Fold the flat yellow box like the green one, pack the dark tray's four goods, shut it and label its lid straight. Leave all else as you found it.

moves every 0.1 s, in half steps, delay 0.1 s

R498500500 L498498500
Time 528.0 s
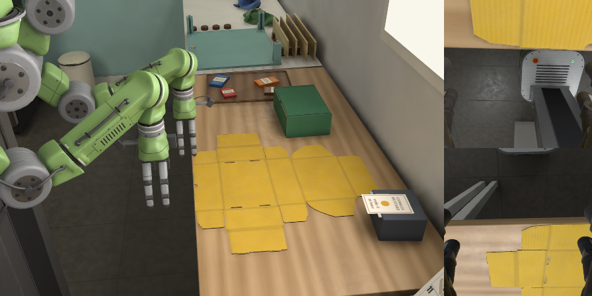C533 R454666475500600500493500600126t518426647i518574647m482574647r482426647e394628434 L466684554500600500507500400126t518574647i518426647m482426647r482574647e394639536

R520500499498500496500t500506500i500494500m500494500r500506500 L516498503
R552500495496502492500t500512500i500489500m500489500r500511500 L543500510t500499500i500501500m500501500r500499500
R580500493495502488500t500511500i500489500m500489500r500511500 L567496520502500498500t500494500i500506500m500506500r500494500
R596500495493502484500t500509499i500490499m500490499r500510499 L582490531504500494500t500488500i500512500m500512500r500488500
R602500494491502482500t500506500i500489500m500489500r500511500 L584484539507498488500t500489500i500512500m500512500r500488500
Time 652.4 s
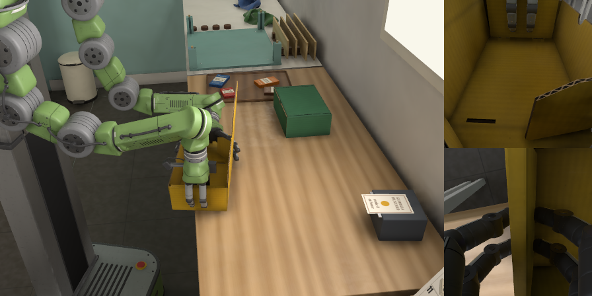C533 R476701498499600499510501599012t518492644i518521644m482521644r482493644e400649509 L481698551494523403400501507126t518597631i518404633m482409635r482591635e409670610

Ri500488495m500487495r500521488 Lt500499501
Rt500511494i500489496m500488495
Rt500512493i500487495m500487494r500521487 Lr500498502
Rt500513493i500486495m500486494r500522487 Lt500498502
Rt500513492i500486494m500485493r500523486 L496500494502502500500t501496502i500498498r500499500
L496500496504504500500t501492505i500507505m500507504r500491505
L498500500506504500500i500508505m500508504
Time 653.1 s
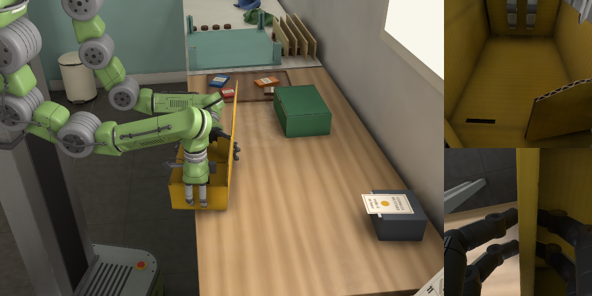C533 R476701498499600499510501599004t518496642i518516643m482516643r482496642e400649509 L481698551493523403400501507126t518596631i518404632m482409635r482591635e409670610

L498500502506504500500i500510506
R500494506t500509496i500491497m500490497r500516492 L498500500506504500500t500498501i500510506
R500492506t500504498i500497499m500496499r500510495 L496500498504504500500
R500492504t500503499i500498500m500498500r500506498
R498492504t500501499i500499499m500499499r500502499 Lm500505503
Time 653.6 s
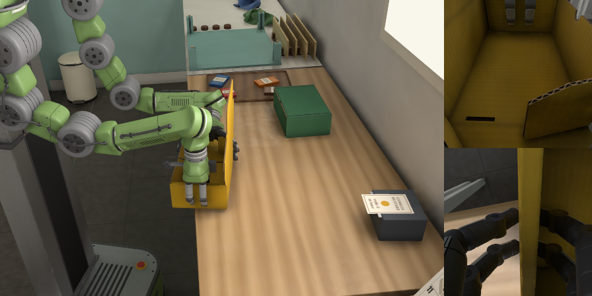C533 R476700498499600500510501599005t518496643i518517643m482517643r482496643e400649509 L481698552492526404400501509126t518591634i518407634m482413637r482587637e410669610

R498492504t500500499i500499499m500499499r500500499
R500492504t500500499i500500499m500500499r500500499 Li500506504
R500492504i500499500m500499500r500502499 Lt500497502r500495503
R500490504t500501499i500501500m500501500r500502499 Li500506504m500506503r500494503
R500484504t500498499i500504500m500504500r500499499 Lt500496503i500508505m500507504r500492504
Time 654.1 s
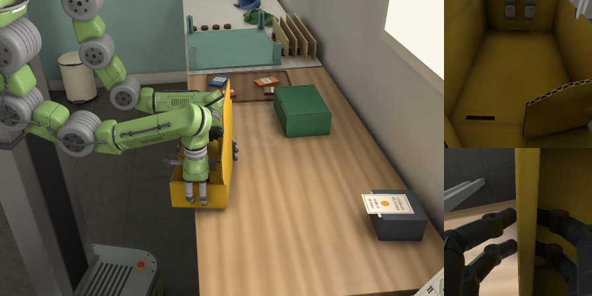C533 R476699499499600500510500600009t518493643i518517643m482517643r482492644e401648509 L481698552492526404400501509126t518590635i518409635m482413638r482587638e410669610

R500472502t500484501i500513502m500513502r500483501 Lt500497502i500509505m500509504r500491504
R498452500t500487502i500507502m500507502r500487501 Lt500496502i500510506m500510505r500490505
R498428494500502500500t500485503i500511503m500511503r500483502 Lt500496502i500509505m500511505r500488505
R497424480t500490502i500510502m500510502r500489502 L498498500t500496502i500509505m500511505r500486506
R494454462500500500500i500508501m500508501 Lt500495503i500511506m500513506r500484507
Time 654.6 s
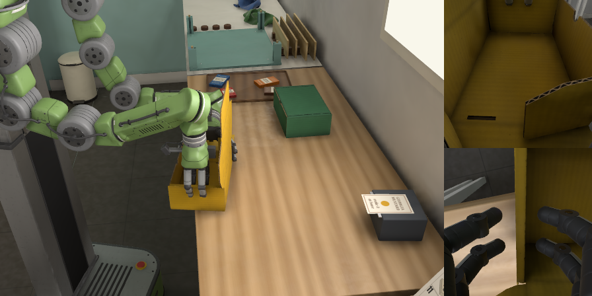C533 R476686498500600500511500599037t518476646i518529646m482529646r482476645e402644509 L481699552491526404400501510126t518587637i518412637m482416639r482586638e411669610

R494488458i500503500m500503500e501484486 Lt500495503i500512506m500514506r500483507e504502500
R495510474t500498500i500499500m500499500r500498500 Lt500494503i500513506m500516506r500481507
R498516492i500497500m500497500 Lt500493503i500514507m500517507r500479508
R498516500i500496500m500497500 Lt500492504i500514507m500519507r500478509
R498518498m500497500 Li500515507m500520507r500476509
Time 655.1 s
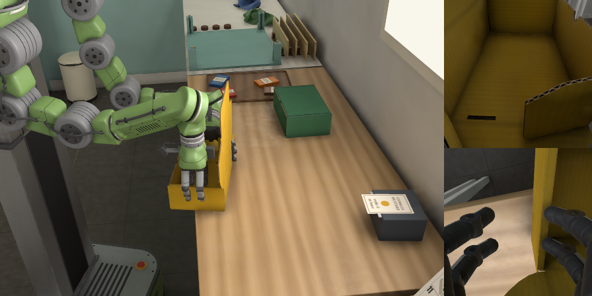C533 R475684491500600500510500599047t518470646i518533646m482533646r482470646e402640507 L481698551491526404400501510126t518585637i518413638m482416639r482585638e411669610

Ri500497501m500497501
Ri500497501m500497501 Lr500478508
hold
Ri500496501m500496501
Ri500496502 Lr500477509
hold
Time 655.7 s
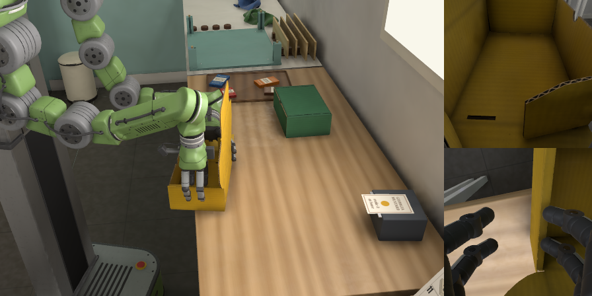C533 R475685492501600502510498599046t518470646i518532646m482532646r482470646e402641506 L481698552491526404400501510126t518585638i518414638m482416639r482585638e411669610

R496508498t500494500i500502502m500502501r500494500
R492488502t500492500i500506501m500506501r500492500
R491472521i500507501m500507500
R493470552498502498500
R494480578498502496500i500503499
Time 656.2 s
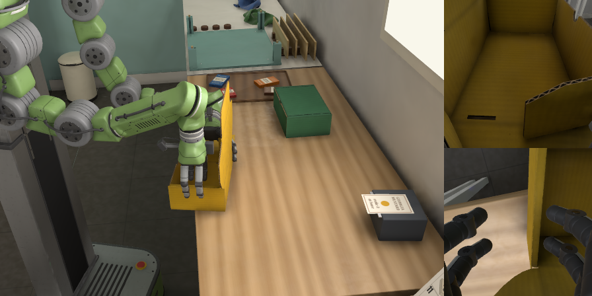C533 R475681494500600500511500599059t518462646i518537648m482537647r482463646e402639507 L481699551491526404400501510126t518585638i518414638m482416639r482585638e411669610

R497488588498502496500i500501499 Lt500494503i500513507m500520508r500475509
R499492586
R500494574500502498500
R499496554
R497498526502500498500
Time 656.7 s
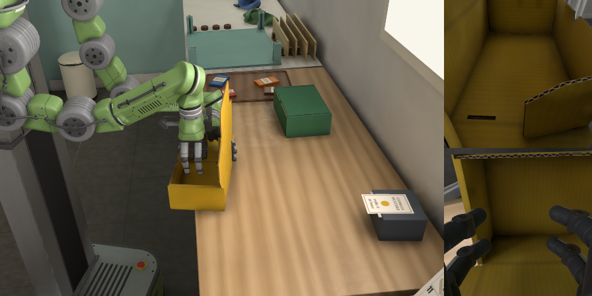C533 R475679516503600498512501599061t518462646i518539647m482539647r482462646e400640514 L481698552491526404400501510126t518585638i518413638m482416639r482585639e411669610

hold
hold
hold
hold
Lt500495503i500513506m500521508r500474509
hold
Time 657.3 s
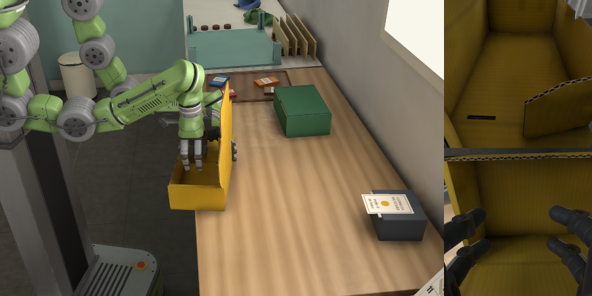C533 R475679518503600499512500599061t518462646i518539647m482539647r482462646e400640515 L481698552491526404400501510126t518585638i518413638m482416639r482585639e411669610

L498498498
Li500512506
Lr500473510
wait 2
B499496507
Lm500522508 B498487520
Li500511506 B496476536
Lr500472510 B495466550
